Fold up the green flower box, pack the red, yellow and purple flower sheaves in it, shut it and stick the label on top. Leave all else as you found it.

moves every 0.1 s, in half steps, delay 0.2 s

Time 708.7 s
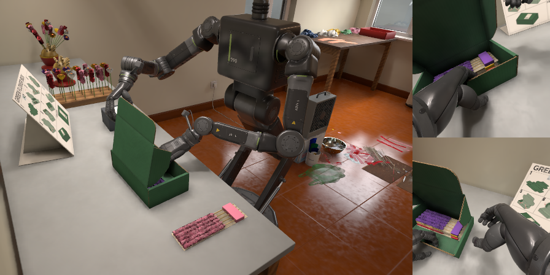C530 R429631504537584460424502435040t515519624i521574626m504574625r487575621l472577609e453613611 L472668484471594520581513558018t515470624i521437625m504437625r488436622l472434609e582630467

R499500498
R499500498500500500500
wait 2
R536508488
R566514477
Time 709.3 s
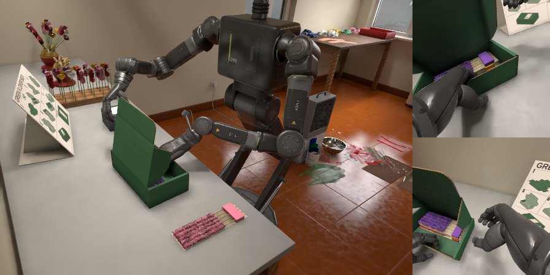C530 R428631503539583459425502434040t515519624i521574626m504574625r487575621l472577609e453613610 L472668484471594520581513558018t515470624i521437625m504437625r488436622l472434609e582630467

R567512473
R538502474
R518500479
R511502482 Lr499495503
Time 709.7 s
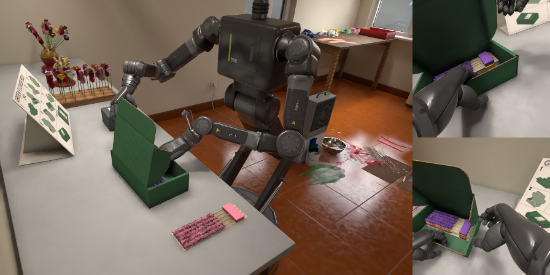C530 R438632499538583459425502434040t515519624i521574626m504574625r487575621l472577609e456617608 L472667484471594520581513558018t515470624i521437625m504437625r488436622l472434609e582630468

R507500489
hold
R499500498
hold
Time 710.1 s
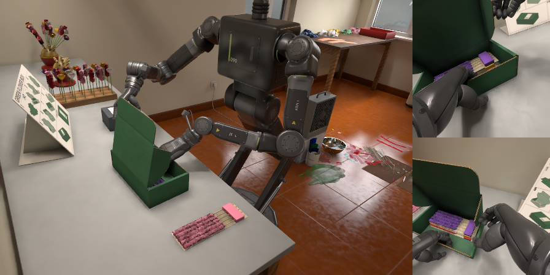C530 R441633497538583459425503434040t515519624i521574626m504574625r487575621l472577609e456618606 L472667484471594520581513558018t515470624i521437625m504437625r488436622l472434609e582630468

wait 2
R486500513
R468500530 Lr498494502
R442500541
R431500538
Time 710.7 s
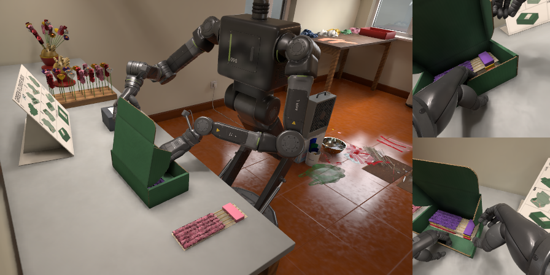C530 R438632499538583459425502434040t515519624i521574626m504574625r487575621l472577609e455616608 L472667484471594520581513558018t515470624i521437625m504437625r488436622l472434609e582630468

R447500524 Lr499495503
hold
hold
hold
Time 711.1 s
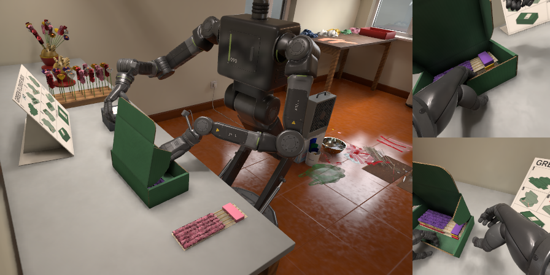C530 R428633505539583459425502434040t515519624i521574626m504574625r487575621l472577609e454613613 L471668484471594520581512558018t515470624i521437625m504437625r487436621l472434609e582630467

hold
R492504488502500499500 L503506501504500499500
R480510479504498499500 L502488499500500500500t500502500i500498500m500498500r499493503l500498500
R467516465506498498500 L499466496r500493502
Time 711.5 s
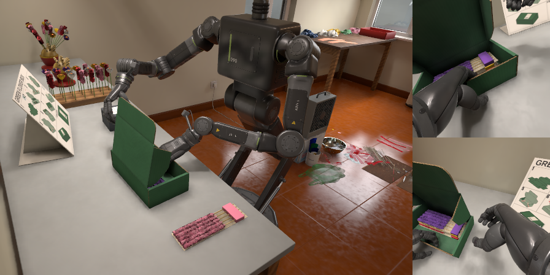C530 R428633505539583459425503434040t515519624i521574626m504574625r487575621l472577609e454613612 L472667484472594520581512557018t515470624i521437625m504437625r487435622l472434609e582630467

R460520457506496498500 L496442495t500503500i500498500m500497500l500497500e490484482
R459520453506496498500 L498426494503498501500t500503500i500497500m500497500r501501498l500497500e483480476
R457522453506496500500 L499420498504496499500i500498500r501503498
R459526453506498500500 L502418499504494499500
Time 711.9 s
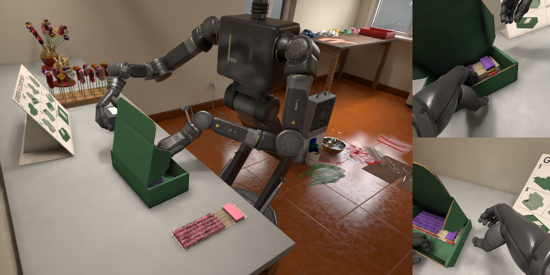C530 R421637497541583463427507432040t515519624i521574626m504574625r487575621l472577609e451613601 L471658484471594520581513558024t515473624i521434625m504434625r487429624l472431609e580628465

R463528453506498500500 L500418500502494499500t501502500i500498500m500498500r500500499l500498500
R467532454506498498500 L500410494491494499500
R469534453506498498500 L496396489479494501500e452468478
R473536450506498500500 L497386484471494501500t500501500r500499500
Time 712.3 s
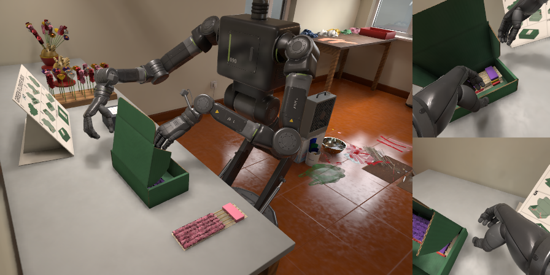C530 R413643488543584468428511431040t515519624i521574626m504574625r487575621l472577609e449611588 L471642483471594518578512561029t515475624i521431625m504431626r488431622l472429609e575625462

R475536451504498501500 L495388485468494500500
R487536449504498501500 L497390484470494500500
R501534447504498501500 L495388487470494500500e432446481
R520524447 L491390486471496501500e434440480
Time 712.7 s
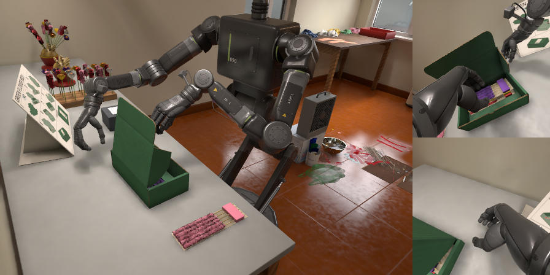C530 R408651479545585472430514430040t515519624i521574626m504574625r487575621l472577609e450608573 L469621479470595498576525561030t515476624i521431625m504431626r488430622l472429609e563617458

R535518448 L481390487472498503500e435434482
R545514451 L465400491477504506500
R549512452500500500500 L447408495480510509500
R552512453 L429422497485516511500
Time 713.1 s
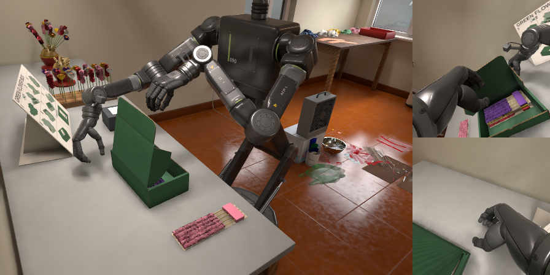C530 R413655468545585473430515430040t515519624i521574626m504574625r487575621l472577609e453607563 L465600476468593480574537556030t515476624i521431625m504431626r488430622l472429609e551605455

R548510454 L420440494489518512500
R540508461 L429472484492512509500
R531506473 L451502479498506505500
R518502485 L477514482
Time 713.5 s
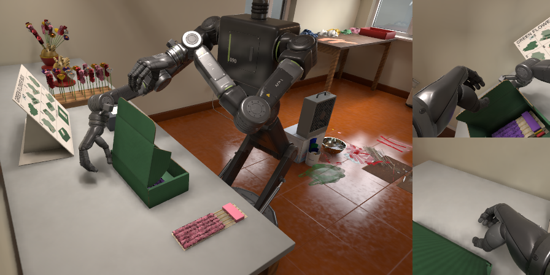C530 R422658459545585474430515430040t515519624i521574626m504574625r487575621l472577609e457608557 L450588474460589476576546545030t515476624i521431625m504431626r488430622l472429609e543597456

hold
hold
hold
hold
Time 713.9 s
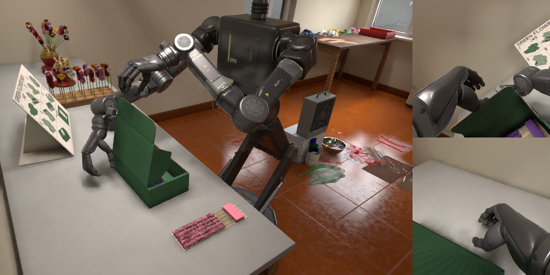C530 R424658457545585474430515430040t515519624i521574626m504574625r487575621l472577609e458608556 L447590472460588476576547544030t515476624i521431625m504431626r488430622l472429609e543598456

hold
hold
R503496503
R506494504
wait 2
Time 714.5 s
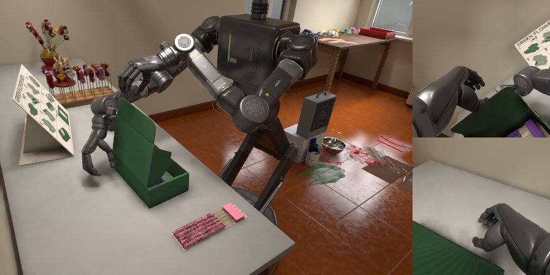C530 R424658458545585473430515430040t515519624i521574626m504574625r487575621l472577609e458608556 L447590472460588476576547544030t515476624i521431625m504431626r488430622l472429609e543598456

R501498502
hold
R503498503 L503504503
R506498511500502500500 L504518507500502500500
R507498515 L505532509t500499500m500501500r500502500l500501500
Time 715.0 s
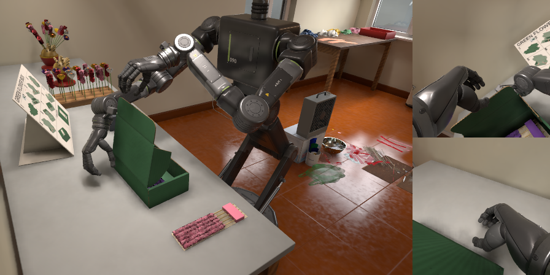C530 R424658458545585473430515430040t515519624i521574626m504574625r487575621l472577609e457608557 L447590472460588476576547545030t515476624i521431625m504431626r488430622l472429609e543598456

L501544502t500490498i500504499m500503499e517520501
L495548498t500496500i500503500m500504500r500504500l500504500e517520501
L494544494t500497500i500503500m500504500r500504500e515516499
L496534495t500499501i500502501m500504500r500505500l500505500e511516502
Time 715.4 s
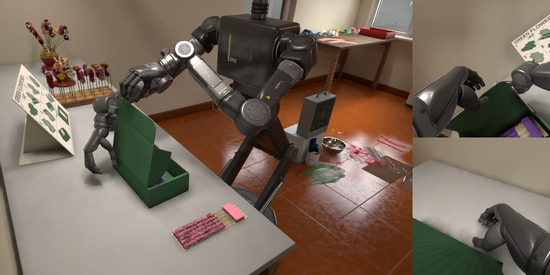C530 R425658460545585473430515431040t515519624i521574626m504574625r487575621l472577609e457610559 L447598473459588477577547544021t515470623i521434625m504433625r488432622l472430610e546602456

L499522496t500497501i500504501m500504500r500504500l500504500
L499510498i500504500
Lt501491497i500506498m500504499
Lt500499500i500502500m500501500
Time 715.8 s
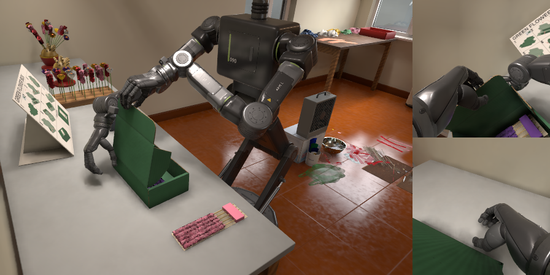C530 R425658460545585473430515431040t515519624i521574626m504574625r487575621l472577609e457610559 L446604472459588477577547544016t515468625i521437626m504438625r488438622l472436610e547604457

R503498501 Lt500499500i500501500m500501500r500501500l500503500
Lt499500501i500503500m500504500r500505500l500506500
Lt500497500i500505500m500505500l501506500
Lt500496500m500505500r500505500l501506500
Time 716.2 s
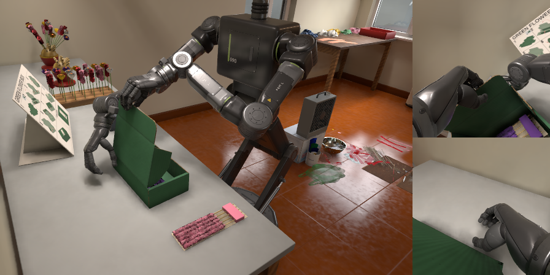C530 R425658460545585473430515430040t515519624i521574626m504574625r487575621l472577609e457610559 L446604472459588477577547544010t515465624i521440625m504440625r488439622l472439610e547604457

Lt500496500i500504500m500505500r500505500l500506500
Lt500496500i500505500m500505500r500505500
Lt500496500i500501500m500504500r500505500
Lt501488495i499507497m500502498r500505500l500503500
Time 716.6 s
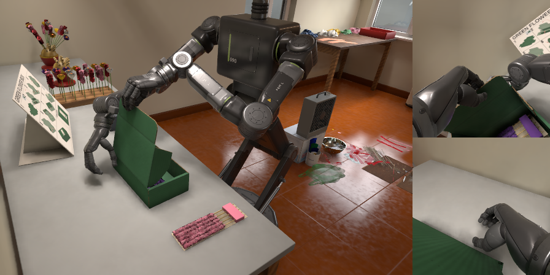C530 R425658460545585473430515430040t515519624i521574626m504574625r487575621l472577609e457610559 L446604472459588477577547544001t515462625i521444626m504447625r488446622l472446610e547604457

L503498501t503472486i499515493m501506496
Lt506460474i498523488m501510493
Li498523488m501511494r501507496
Lt505462476i497524487m501512493r502508496l501502499
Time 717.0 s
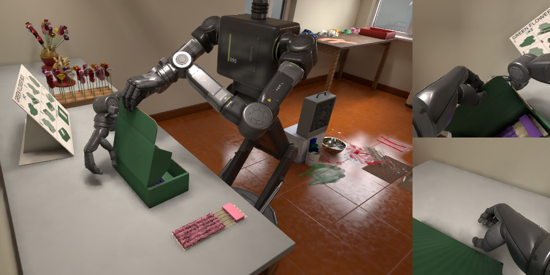C530 R425658460545585473430515431040t515519624i521574626m504574625r487575621l472577609e457610559 L446604472460589477577547544000t516458623i522445625m504447625r487449622l472448610e547604457

Lt505463477
Li498525487m501512494r501506497
Lt504463477r500504498
hold
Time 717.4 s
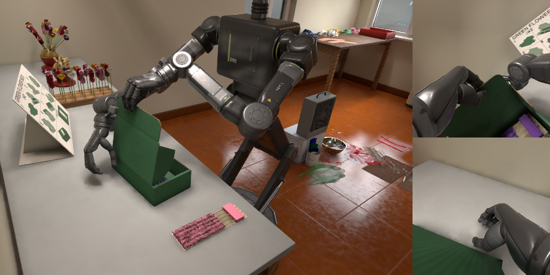C530 R425658460545585473430515430040t515519624i521574626m504574625r487575621l472577609e457610559 L446604472459588477577547544000t517457623i521445625m506448624r488451621l473450609e547604457

hold
hold
L503496501
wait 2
R507496496500492500500 Lr501505498l500501500
R511496494500484500500 L503496503
R513496495500486500500 L510500511498496501500
R512498504 L517504520497492503500
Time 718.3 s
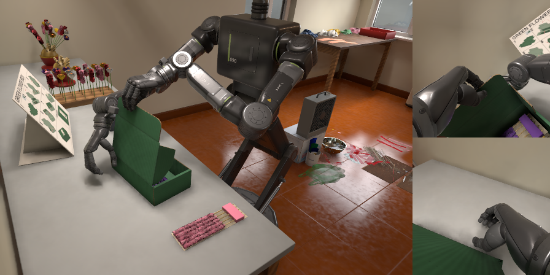C530 R425658459547585475433515427040t515519624i521574626m504574625r487575621l472577609e457609558 L446604472460588477577547544000t517458623i521445625m506448625r487451621l473451609e547604457

R509498508 L520508523493492511500
R507498508 L519508519489492518500
R506498504 L518508515486494522500
L517510513486494522500t503463477r501506497l500499500
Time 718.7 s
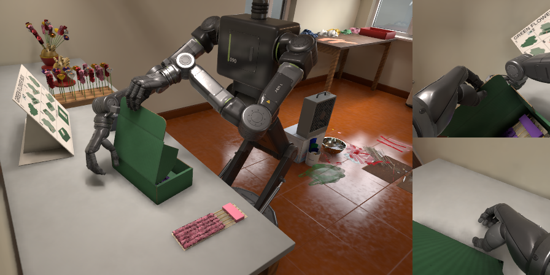C530 R427658460547585477435515425040t515519624i521574626m504574625r487575621l472577609e457609558 L449605475455585471572553545000t517458623i521445625m506448625r487451621l473451609e549608459

L515510514486496522500
L515512514486496522500
L515514514486496522500l502502499e523522505
L515516512486496522500
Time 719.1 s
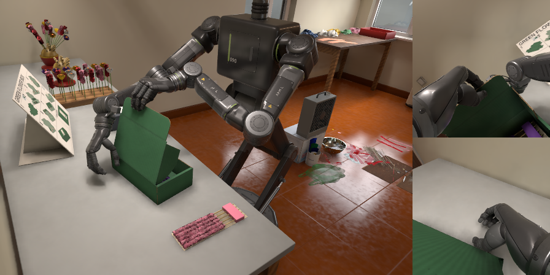C530 R427658460547585477435516425040t515520624i521574626m504574625r487575621l472577609e457610559 L451606478445574462562567541000t517458623i521445625m506448625r487451622l472449609e553613461

Rt499499500 L514516510486496522500
L514518510488496521500
L513520508488496521500t503464478m499512493r502508496
L513522508486496522500
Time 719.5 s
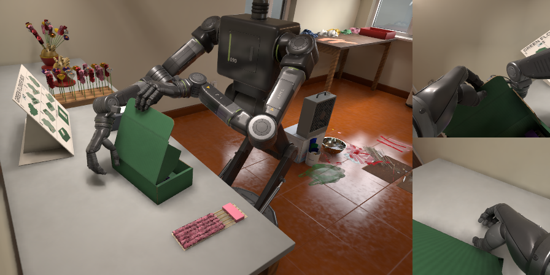C530 R427658460547585477435516425039t515520624i521574626m504574625r487575621l472577609e457609558 L453608480436562454551579535000t517458623i521445625m506448625r487450622l473448609e557617462

L514528510484494527500
L517536511481492530500t503464478m501511494e517526520
L518542511477492533500e513524521
Rt500497501 L516546509477492533500m502511494l503506498e510522522
